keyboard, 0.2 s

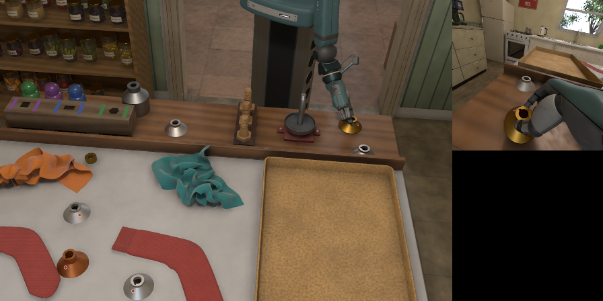R 427 1126 1312, 49 87 -9, -18 0 -98, 17, tips 15 25 125, 15 70 126, 6 43 75. Base. Camera 1163, 0 70 72, 100 0 0

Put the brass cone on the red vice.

> r1 q1 x16 thumb 1 7 -2 index 1 -7 -2 middle 0 0 -2
